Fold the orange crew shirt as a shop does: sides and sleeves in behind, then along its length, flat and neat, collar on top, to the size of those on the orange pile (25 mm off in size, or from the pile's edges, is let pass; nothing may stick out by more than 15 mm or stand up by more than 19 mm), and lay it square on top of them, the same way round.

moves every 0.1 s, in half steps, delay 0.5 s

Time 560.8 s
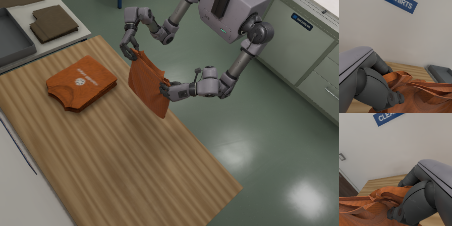C557 R494744484557550435425500434005t511532625i521551626m505552626r489550623l472548610e532777568 L528744445443551564575500566003t513465625i521447626m505447627r489452622l472452609e613777476

B500441511
B500438511
B501434512
B501433513
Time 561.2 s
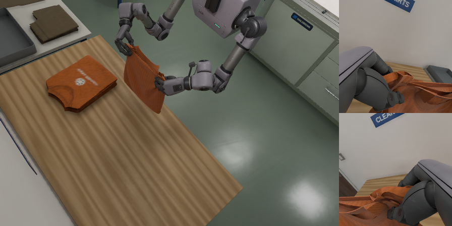C557 R485744492558550436426500433005t511532625i521551626m505552626r489550623l472548610e521777578 L520744454441551563573500568003t513465625i521447626m505447627r489451622l472452609e603777489

B501431514
B500431513
B500432513
B501434513
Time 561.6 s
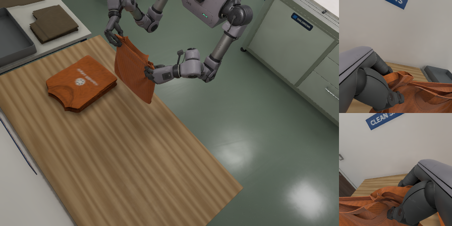C557 R471744506560550438428500430005t511532625i521551626m505552626r489550623l472548610e507777591 L508744469440551562571500570003t513465625i521447626m505447627r489451622l472452609e592777503

B501435512
B500438511
B500443511
B500450510
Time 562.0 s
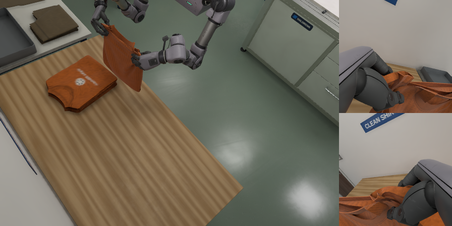C557 R450744525563550441431500427005t511532625i521551626m505552626r489550623l472548610e479777614 L488744489437550559568500573003t513465625i521447626m505447627r489451622l472452609e569777530

B500456508
B500464507
B500472506
B500480504
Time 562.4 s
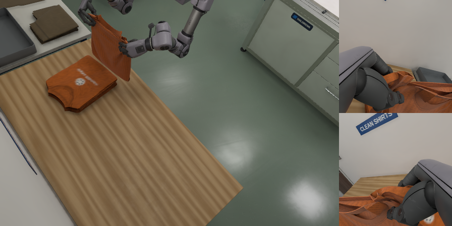C557 R432744540565550443434500425005t511532625i521551626m505552626r489550623l472548610e459777629 L472744506435550557566500575003t513465625i521447626m505447627r489451622l472452609e551777549

B500488502
hold
hold
hold
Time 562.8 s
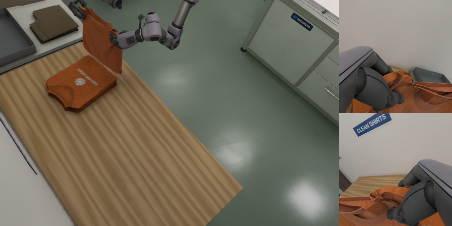C557 R421744549566550445436500423005t511532625i521551626m505552626r489550623l472548610e446777638 L461744516433551555564500577003t513465625i521447626m505447627r489451622l472452609e540777560

hold
hold
hold
hold
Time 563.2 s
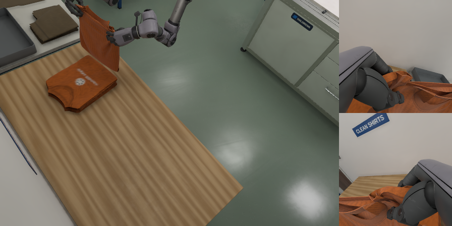C557 R418744551567550445436500423005t511532625i521551626m505552626r489550623l472548610e444777639 L458744518433551554563500577003t513465625i521447626m505447627r489451622l472452609e538777562

hold
hold
hold
hold
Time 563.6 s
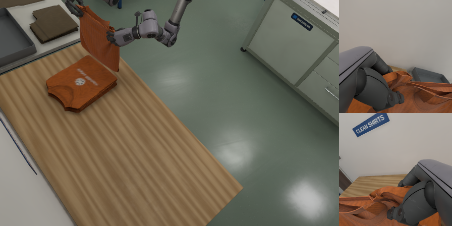C557 R418744551567550445436500423005t511532625i521551626m505552626r489550623l472548610e444777639 L458744518433551555563500577003t513465625i521447626m505447627r489451622l472452609e538777562

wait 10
R504510502 L504510502
R506522502 L506522502
R508526504502500498500 L508526504502498498500
R508526504502502498500 L508526502
R506524504 L508524502
R508526504502500498500 L510526504502498498500
R506526504 L508526504
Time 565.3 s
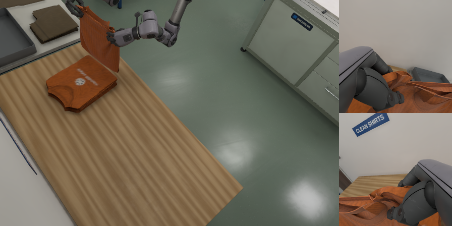C557 R418746551567550445436500423005t511532625i521551626m505552626r489550623l472548610e444778640 L459746518433551555563500577003t513465625i521447626m505447627r489451622l472452609e539778562

R504524502502502500500 L506524502
R500522496504502498500 L500522494504498498500
R494522488506502496500 L492520488506496496500
R486520484506504496500 L486520486506496494500
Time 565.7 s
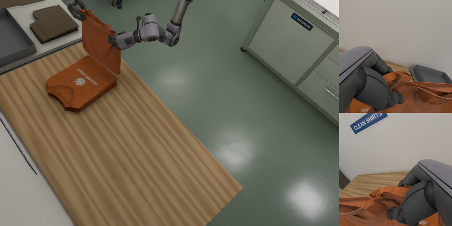C557 R420752552567550445436502423005t511532625i521551626m505552626r489550623l472548610e450780643 L461752519433551554562498578003t513465625i521447626m505447627r489451622l472452609e543780566

R486518486506504496500 L488520486504496494500
R490520486506504496500 L490520484504496494500
R488520486506504496500 L490518484504496496500
R486516486506504496500 L488516484504496496500
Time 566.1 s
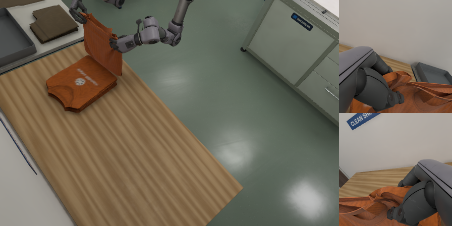C557 R421757551567550446435505424005t511532625i521551626m505552626r489550623l472548610e452781643 L461757519433550555561496579003t513465625i521447626m505447627r489451622l472452609e545781568

R486512484506504496500 L486514484504496496500
R484514480506504496500 L484512480506496494500
R482516478506504496500 L484516476506496494500
R480516478508504496500 L482516476506496494500
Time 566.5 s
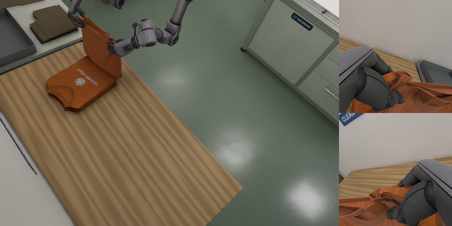C557 R418762548567550446433510427005t511532625i521551626m505552626r489550623l472548610e453780640 L458762515434551555559490580003t513465625i521447626m505447627r489451622l472452609e542780568

R482516478508504496500 L482516478506496494500
R484514480506504496500 L484514480504496494500
R486512484506504498500 L488512482504496496500
R492506492 L494508490
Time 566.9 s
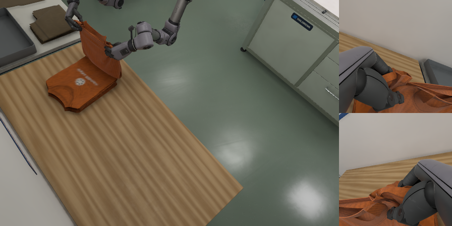C557 R414765543567550446431516429005t511532625i521551626m505552626r489550623l472548610e451778636 L455765511434551555556485581003t513465625i521447626m505447627r489451622l472452609e538778565

hold
R500502500 L500500500
hold
hold
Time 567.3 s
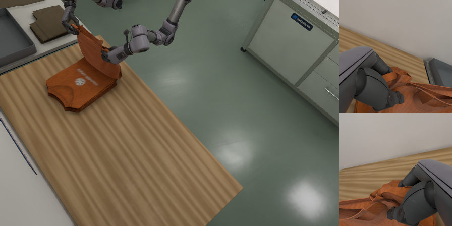C557 R410769539568551447430521432005t511532625i521551626m505552626r489550623l472548610e450777631 L451769507435551555553479582003t513465625i521447626m505447627r489451622l472452609e534777563

hold
L502500500
L504500498
hold
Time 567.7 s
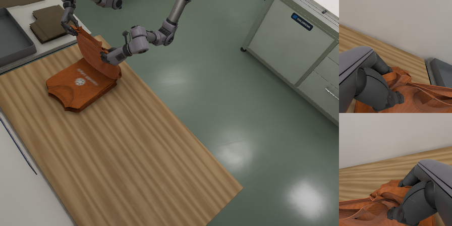C557 R410769539567552447430521432005t511532625i521551626m505552626r489550623l472548610e450776631 L451769506434551555553479582003t513465625i521447626m505447627r489451622l472452609e534776563

hold
hold
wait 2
R490510488504502496500 L490510488502498496500
R480520476508504494500 L480520476506496494500
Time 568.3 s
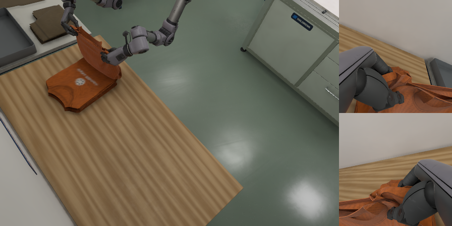C557 R410769539567552447430521432005t511532625i521551626m505552626r489550623l472548610e450776631 L451769506434551555553479582003t513465625i521447626m505447627r489451622l472452609e534777563

R474522470508504496500 L476522470506496492500
R476522472508504496500 L478522470506496492500
R478524474508506496500 L480526472506494492500
R478524474508506496500 L480524472506494492500
R482522478508504496500 L482522476504496494500
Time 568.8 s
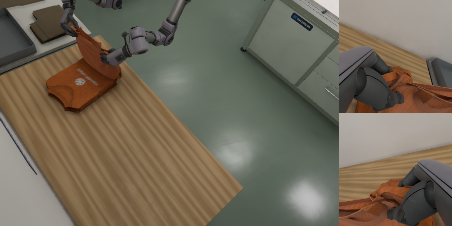C557 R408771536568551447430525434005t511532625i521551626m505552626r489550623l472548610e448775629 L449771504435552556551476582003t513465625i521447626m505447627r489451622l472452609e532775561

R484522482508504496500 L484520480504496494500
R482524482508504496500 L484522480506496494500
R480526478508504496500 L482526478506496492500
R480526476508504496500 L482526476506496492500
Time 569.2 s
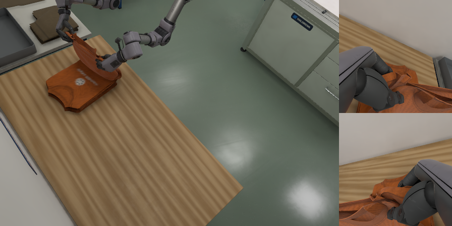C557 R403777530568552448428531437005t510532625i521551626m505552626r489551623l472548610e445772624 L444776497436553556547469583003t513465625i521447626m505447627r489451622l472452609e527772557

R480526478510504496500 L482526476506496492500
R484524480510504498500 L484524478504496492500
R486518484506504498500 L486520482502496494500
R492510492 L494512490
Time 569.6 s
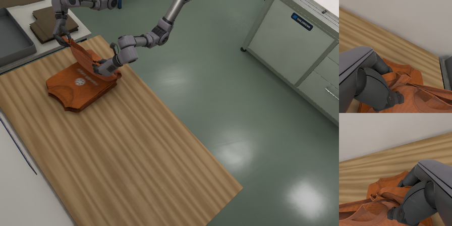C557 R400782526569553450428537441005t510532625i521551626m505552626r489551623l472548610e442769620 L441782493437553557543463582003t512465625i521447626m505447627r489451622l472452609e523769554

hold
R500500500502500500500
hold
hold
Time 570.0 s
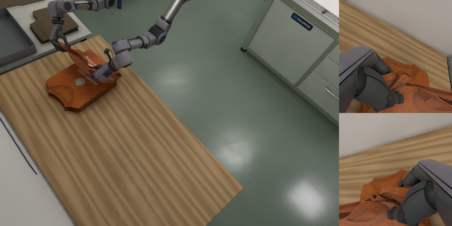C557 R396787521569554451428542445005t510532625i521551626m505552626r489551623l472548610e439765615 L437787488439555557540458582003t512465625i521447626m505447627r489451622l472452609e520765550

L500500500502500500500
hold
hold
hold
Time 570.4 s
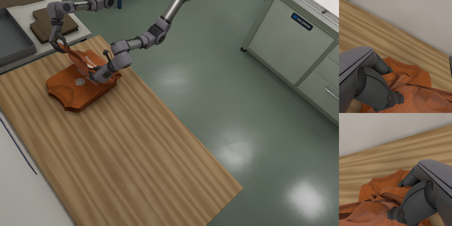C557 R396788521569554452428543446005t510532625i521551626m505552626r489551623l472548610e439764615 L437788488439555557539458582003t512465625i521447626m505447627r489451622l472452609e519764550

hold
R500500502 L502500500
R500500504 L504498502 B501501500
R502500506 L504500504 B503501500
R504500504 L504500504 B504500500
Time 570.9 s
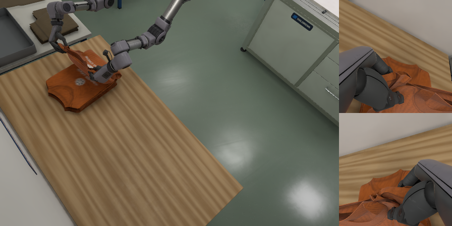C557 R396788521569554452428543446005t510532625i521551626m505552626r489551623l472548610e439764615 L437788488439554557539458582003t512465625i521447626m505447627r489451622l472452609e519764550

R504498506 L504498506 B505500500
R506500510 L508500510 B506500500
R508500512 L510500510 B507500500
R508498512 L510500510 B507500500
R508500514 L510500512 B508500500
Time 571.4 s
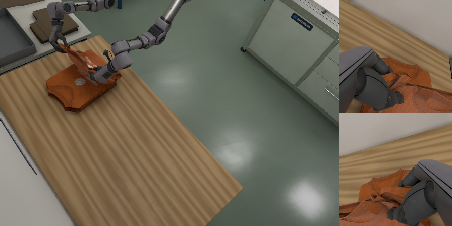C557 R396788521569554451428543446005t510532625i521551626m505552626r489551623l472548610e439765614 L437788488439554557539458582003t512465625i521447626m505447627r489451622l472452609e519765550

R512500514 L512500514 B509500500
R512500516 L512498516 B511500500
R512500518 L514498516 B511500500
R514500518 L514500518 B512500500
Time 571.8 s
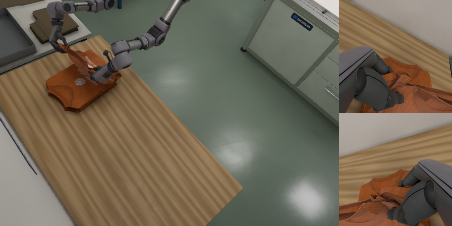C557 R396788521569554451428543446005t510532625i521551626m505552626r489551623l472548610e439767614 L437788488439554557539458582003t512465625i521447626m505447627r489451622l472452609e519767549

R516500520 L516502520 B513500500
R516498520 L516500520 B513500500
R516500522 L518500520 B514500500
R518500524 L518500522 B515500500
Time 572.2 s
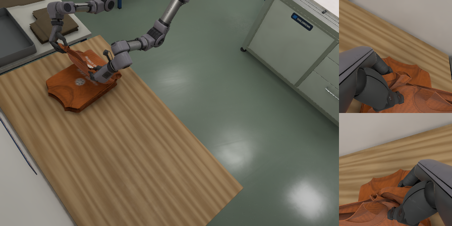C557 R396788521569554451428543446005t510532625i521551626m505552626r489551623l472548610e439769614 L437787488439554557539458582003t512465625i521447626m505447627r489451622l472452609e519769549

R518500524 L518500524 B515500500
R516498522 L518498524 B515500500
R520500526 L522500526 B516500500
R520500526 L520500524 B517500500
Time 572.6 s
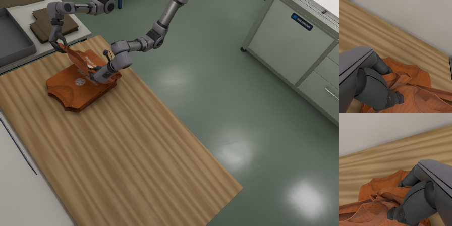C557 R396787521568554451428543446005t510532625i521551626m505552626r489551623l472548610e439772613 L437787488439554557539458582003t512465625i521447626m505447627r489451622l472452609e518772549

R518500526 L520498524 B517501500
R518500528 L520500526 B517501500
R520500528 L522500526 B517500500
R520500526 L520500526 B517500500
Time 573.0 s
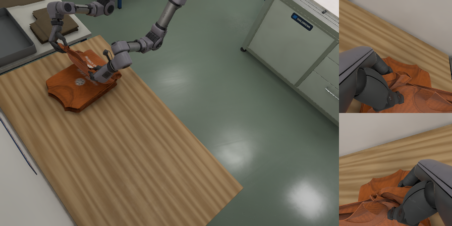C557 R396788521569554451428543446005t510532625i521551626m505552626r489551623l472548610e439776611 L437788488439554557539458582003t512465625i521447626m505447627r489451622l472452609e517776549

R518500526 L520500526 B517500500
R520500526 L522500526 B517500500
R522500526 L522500526 B517500500
R520500526 L520500526 B517500500
